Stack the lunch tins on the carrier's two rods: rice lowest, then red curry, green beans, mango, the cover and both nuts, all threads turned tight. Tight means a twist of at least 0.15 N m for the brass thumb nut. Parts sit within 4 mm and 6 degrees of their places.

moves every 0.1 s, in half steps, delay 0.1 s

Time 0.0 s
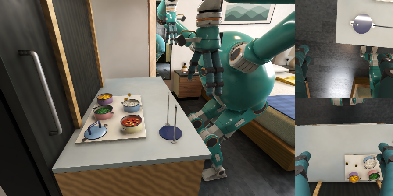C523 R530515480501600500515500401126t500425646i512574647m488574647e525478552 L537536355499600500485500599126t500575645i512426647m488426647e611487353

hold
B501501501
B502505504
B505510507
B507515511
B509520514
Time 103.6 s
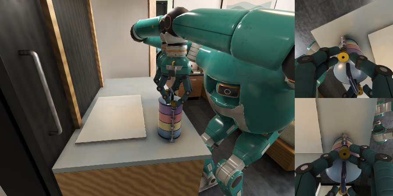C523 R518556390500600500596500527018t500481645i512518646m488515646e486502457 L520555362500600500403500523019t500519645i512484646m488482646e557510299

R501500502500396500500i500496500 L502500499498396501500t500495500
R502502499500426500500t500499500i500495500m500498500e497512497 L501500497498426501500t500499500i500499500m500501500
R500502500500464500500t500505498i500497499m500497499 L500502500500464500500t500495498i500502499m500503499
R500502500500508500500t500510496i500494497m500493497 L500502500500508500500t500491496i500506497m500508497
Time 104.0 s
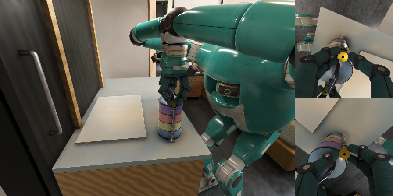C523 R518556390500600500556500583014t500483646i512516647m488513647e485506456 L520555361500600499411500455014t500516646i512486647m488484647e558507299

R498502501500544500500t500512496i500493497m500493497 L500502500500544500500t500487494i500509496m500510496e501502497
R498500501500576500500t500509497i500494498m500495498 L500500500500576500500i500508497
R498500501500596500500m500494498e506482504 L501500502500596500500m500510496
R498500501500604500500t500510496i500493498 L499500503500604500500
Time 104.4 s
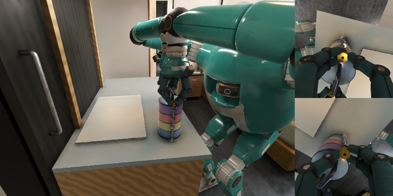C523 R518557390500600500576500565011t500485645i512515646m488512646e485505456 L520555361500600500402500480011t500515645i512489645m488485646e558508299

R499500503500606500500t500511495i500491497m500493497e506480506 L501500502500606500500
R501500502500606500500t500512495m500492497 L501500502499606498500
R501500502500600500500t500509497i500493498m500494498e508476506 L501498502499600498500t500491497i500504499m500507498
R501498502500566500500t500503499i500498499m500498499 L501498502500568500500t500497499i500501499m500502499
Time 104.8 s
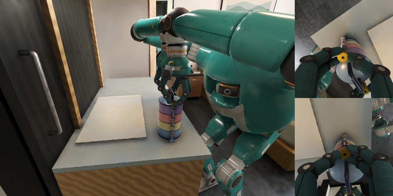C523 R518557390500600500600500502011t500485645i512515646m488512646e487501457 L519555362500600500412500547011t500515645i512489645m488485646e556512299

R500496500500530500500t500499500i500501500m500501500 L502496499500530500500t500501500i500499500m500499500
R500498500500510500500t500498500i500503500m500502500 L502496499500510500500t500502500i500498500m500498500
Rt500497500i500504500m500503500 Lt500503500i500497500m500497500
Rt500497500m500503500 Li500497500m500497500
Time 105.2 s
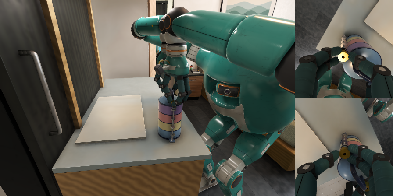C523 R517556390500600500592500461014t500483645i512516646m488513646e487498458 L519555362500600500438500579014t500517645i512487645m488484646e556513299

Ri500502500m500503500 Lt500501499m500498500
R500500500498498501500m500504500 L500500500500496500500i500498500
R500500500498484501500 L500500500500484500500t500501500i500497501
R502500499500466500500m500503500 L500502500500466500500i500497501m500499500
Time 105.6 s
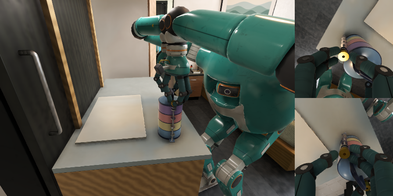C523 R518556390500600500592500461020t500480646i512519646m488516646e487498458 L520554362500600500438500579019t500519645i512485645m488482646e556513299

R502500499502434499500t500499500 L500502500500434500500i500497501
R501502497502406499500e494516494 L500502500500406500500e508480497
R501502497500394500500 L499500498500394500500
R502500499500390500500t500504500i500496500m500496500 L501500497501390502500t500497500i500504500m500504500
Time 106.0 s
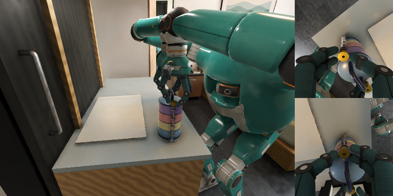C523 R518556390500600500600500507022t500480646i512519646m488519646e486501457 L520555362500600500410500543021t500520645i512482646m488481646e557511299

R502500499500390500500t500505500e493520498 L501500497501390502500t500496500
R500500500501398502500t500505500i500495500m500495500 L501500497500396500500t500496500i500505500m500505500
R501502502501426502500t500505500i500495500m500495500 L502500499500426500500t500496500i500505500m500505500
R502502499500464500500t500503499i500498499m500499499 L500502500500464500500t500498499i500501499m500501499
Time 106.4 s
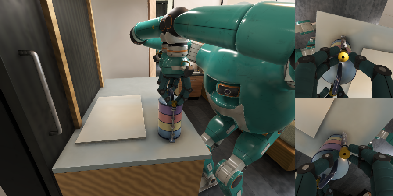C523 R518556390500600500565500576016t500483646i512516647m488516646e485505456 L520555362500600500407500464016t500517645i512485646m488484647e558508298

R502502499500508500500t500507497i500496498m500497498 L500502500500508500500t500494497i500504498m500505498
R500502500500544500500t500511495i500493497m500495497 L500502500500544500500t500489495i500506497m500508496
R500500500500574500500t500512495i500492497m500494498e505482507 L500500500500576500500t500492497i500505498m500507498e496506501
R500500500499596498500t500512495i500491497m500494498 L501500502499596498500
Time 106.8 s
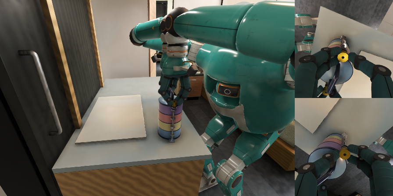C523 R518557390500600500564500577013t500485645i512515646m488513645e485506456 L520555362500600500407500464013t500516645i512487646m488485646e558508298

R501498502499604498500 L501500502499604498500i500504499
R498498501500606500500t500512495i500490496m500494498e506478506 L499500503500606500500
R500500500500606500500i500491497 L501500502500606500500t500491497i500505499m500507498
R501498502498600501500t500509497i500493498m500496499 L501500502500600500500t500493498i500504499m500506498
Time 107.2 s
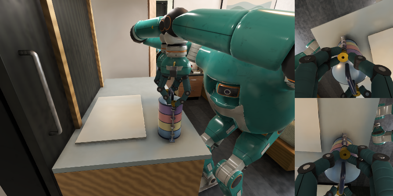C523 R518557390500600500599500513011t500485645i512515646m488512645e486502457 L519555362500600500407500537012t500516645i512488646m488485646e557511299

R500498500498568501500t500503499i500498499m500499500e506484504 L501498502500568500500t500497499i500501499m500502499
R502496499500528500500t500499500i500501500m500501500 L502496499500528500500t500501500i500499500m500499500
R502496499500494500500t500498500i500502500m500502500 L502498499500494500500t500502500i500498500m500498500
R502498499500468500500t500497500i500503500m500503500 L500498500500468500500t500503500i500497500m500497500
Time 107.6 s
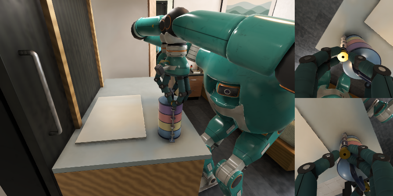C523 R517557390500600500593500464013t500484645i512515646m488513646e487499458 L519555362500600500436500577013t500516645i512487646m488485646e556513299

R502500499500434500500m500503500 L500498500500434500500
R500502500500406500500m500502500e494516496 L499500498500406500500e512480498
R499500498500394500500 L499502498501394502500t500500499i500498500
R502500499501392502500t500505500i500496500m500498501 L501500497501392502500t500496500i500503500m500504500
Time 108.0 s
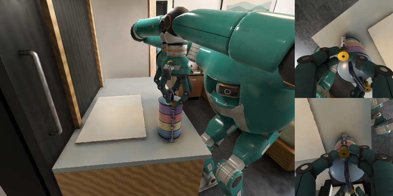C523 R518556390500600500600500498019t500481646i512518646m488516646e486501458 L520555362500600500414500551019t500519645i512484646m488482646e557511299

R502502499501392502500e495520491 L501500497500392500500m500505500
R502500499502396499500t500505500i500496500m500497501 L501500497500396500500i500504501
R502500499502426499500t500502499i500499500m500501500 L502500499500426500500t500501500i500499500m500501500
R500502500500464500500t500506497i500496498m500497498 L500502500500464500500t500496498i500502499m500504498
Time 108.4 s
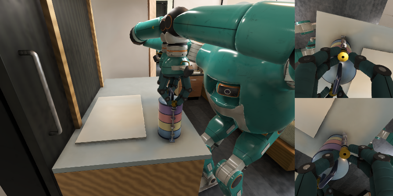C523 R518556390500600500571500570015t500484646i512516647m488515646e485506456 L520555362500600500404500474015t500517645i512486646m488484647e558507298

R500502500500508500500t500511495i500492497m500494497e500494506 L500502500500508500500t500491496i500505497m500508497
R500502500500544500500t500513495i500490496m500491497e504484505 L498502501500544500500t500488495i500508497m500509496
R500500500500576500500t500512495m500493498 L498500501500576500500
R499500503500596500500t500512495 L501500502500596500500m500510496e494512502
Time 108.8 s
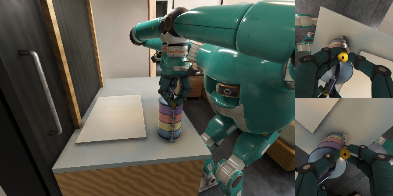C523 R518557390500600500564500577011t500485645i512515646m488512645e485505456 L520555362500600500407500464012t500515644i512488645m488485646e558508298

R499500503500604500500i500490497 L501500502500604500500t500492497i500504499m500508497
R501500502500606500500 L501500502500606500500t500494498i500502499m500506498
R501500502498606501500e507478508 L501500502499606498500t500493498i500503499m500507498
R501500502498600501500t500509497i500493498m500496499 L501498502499600498500t500494498m500505498
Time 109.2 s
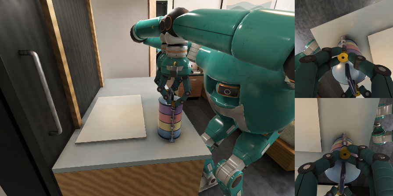C523 R518557390500600500597500522011t500485645i512515646m488512645e486502457 L519555362500600500404500528011t500515644i512488645m488486646e557511299

R501498502500568500500t500503499i500498499m500499500 L501498502500568500500t500498499i500501499m500502499
R502496499500528500500t500499500i500501500m500501500 L503498501500528500500t500501500i500499500m500499500
R502498499500494500500t500498500i500502500m500502500 L503496501500494500500t500502500i500498500m500498500
R502498499500468500500t500497500i500503500m500503500 L500496500500468500500t500502500i500498500m500498500
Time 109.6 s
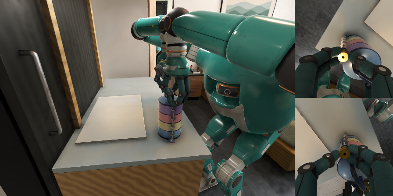C523 R517556390500600500593500464012t500484646i512515646m488512646e487499458 L519555362500600500436500577013t500516645i512488645m488485646e556514299

R500500500500434500500i500503500m500503500e497508499 L500500500500434500500m500498500e508484497
R501500497500406500500t500499499i500501500m500503500 L499502498501406502500i500499500
R502500499500394500500 L501500497501394502500
R502500499502392499500t500505500i500496500m500497501e494518494 L501500497500392500500t500497500i500501501m500503500
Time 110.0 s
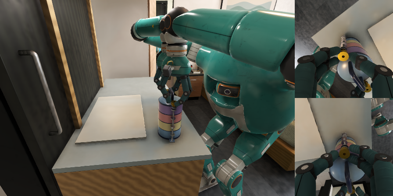C523 R518556390500600500600500507018t500481646i512518646m488515646e486501457 L520555362500600500409500542017t500519645i512486645m488483646e557511299

R500500500500390500500t500504500m500497501 L501500497500390500500i500502501m500504500
R500500500501396502500t500501500i500496500 L502500499500396500500t500496501i500503501
R502502499501426502500t500501499i500499499m500499499 L502502499500426500500t500501500i500500501m500499500
R502502499500464500500t500506497i500496498m500496498 L499502498500464500500t500496498i500502499m500503499
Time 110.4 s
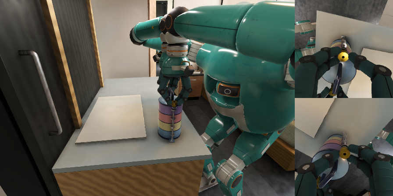C523 R518556390500600500564500576014t500483646i512516647m488514647e485506456 L520555362500600500407500465015t500517645i512487646m488485647e558507298

R500502500500508500500t500512496i500492497m500493497e500494506 L500502500500508500500t500491496i500505498m500506498
R498502501500544500500t500509497i500494498m500496498e504486505 L498500501500544500500t500487495i500508496m500510497
R498500501500576500500 L499500503500576500500t500489496e496506501
R498500501500596500500i500494498 L499500503500596500500t500489496i500508497m500510497
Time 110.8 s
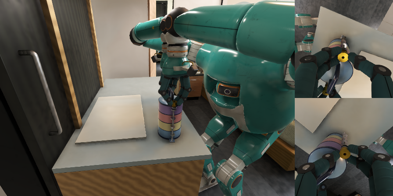C523 R518557390500600500564500577011t500485645i512515646m488512646e485506456 L520555361500600500407500464012t500515645i512488646m488485646e558508298

R498500501500604500500i500493498m500496499 L501500502500604500500i500507498
R499500503499606498500i500494498e507480508 L501500502499606498500
R501500502497606499500i500493498 L501500502499606498500i500506498
R501500502498600501500t500506498i500495498m500497499 L501500504500600500500t500491496i500504498m500507497
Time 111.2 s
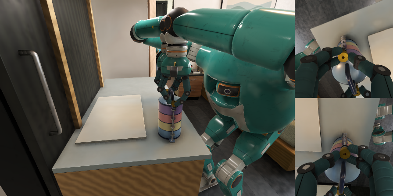C523 R518557390500600500599500513012t500485645i512515646m488512645e486502457 L520555362500600500407500537011t500516645i512489646m488486646e557511299

R500498500500568500500t500502499i500498499m500499499 L501498502500568500500t500497499i500502499m500502499
R502498499500532500500t500499500i500501500m500501500 L503496501500532500500t500501500i500499500m500499500
R502498499t500498500i500502500m500503500 Lt500502500i500498500m500498500
Rt500498500i500503500m500503500 Lt500503500i500497500m500497500
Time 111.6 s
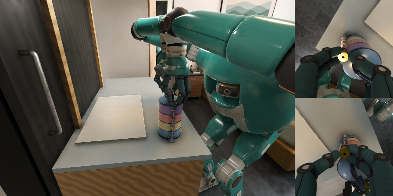C523 R518556390500600500593500462013t500484645i512516646m488512645e487499458 L519555362500600500437500578013t500516645i512488646m488485646e556514299

L500498500500500500500m500497500
Ri500501500 Lt500502500
Lt500500499
R500500500500498500500 L500500500500498500500t500499500
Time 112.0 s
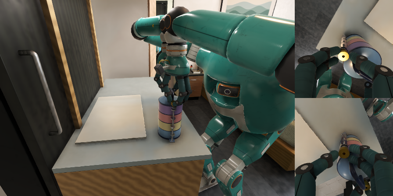C523 R518556390500600500592500462018t500481645i512518646m488515645e487499458 L520555362500600500438500579019t500520645i512485646m488482647e556514299

R500500500500486500500 L500500500500484500500t500499500i500497500
R500500500500466500500e500500500 L500502500500466500500t500501501i500496500m500499500
R500502500502434499500 L499502498501434502500e508484497
R500502500502406499500 L499500498501406502500
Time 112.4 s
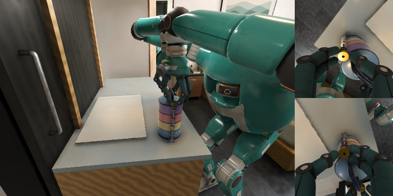C523 R518556390500600500598500480018t500482645i512518646m488515645e487500458 L520555362500600500425500566020t500519645i512483646m488481647e556513299

R502500499500394500500 L499500498500394500500
R502500499500392500500t500503500i500497500m500498501e493518498 L499500498500392500500t500496500i500503501m500504500
R502500499500392500500t500504500 L501500497500392500500t500495500m500505500
R502500499501398502500i500496501m500497501 L504500499500396500500t500495500i500504500m500505500
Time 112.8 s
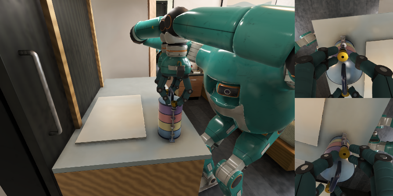C523 R518556390500600500584500554016t500482645i512517646m488515646e486504457 L519555362500600500400500493019t500518646i512482647m488482647e557509299

R502502499500426500500t500499500i500496500m500497500 L502502499500426500500t500495500i500505500m500505500
R501502502500464500500t500502499i500499499m500499499e500502500 L500502500500464500500t500495498i500503499m500503499
R500502500500508500500t500507497i500496498m500496498 L500502500500508500500t500491496i500506498m500506497
R499502498500544500500t500513495i500493497m500493497 L500502500500544500500t500487494i500508496m500510496e497502503
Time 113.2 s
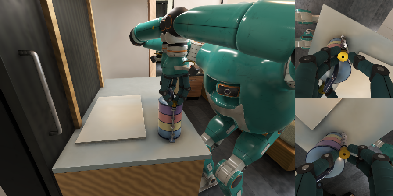C523 R518556390500600500553500585014t500483645i512515646m488513646e485507456 L520555362500600500413500451014t500516646i512486647m488485647e558507298

R498502501500574500500t500513495i500492497m500492497 L500502500500576500500
R498500501500596500500i500491497 L501500502500596500500t500487495i500508498m500510497
R499500503500606500500e506478506 L501500502499604498500t500491497i500504499m500508498
R499500503500606500500 L501500502499606498500t500490496i500504499m500508497
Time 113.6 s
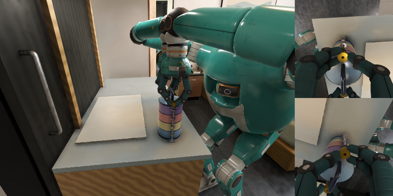C523 R518557390500600500591500541011t500485645i512515646m488512646e485505456 L519555362500600500400500508011t500515645i512488646m488486646e558509298

R501500502498606501500 L501500502500608500500t500488496i500505498m500509497
R501500502498600501500t500508497i500494498m500495498e508476510 L501500502500600500500t500490496i500504498m500507497
R501498502500566500500t500503499i500498499m500498499 L503498501500566500500t500497499i500502499m500502499
R500496500500528500500t500499500i500501500m500501500 L502498499500528500500t500501500i500499500m500499500
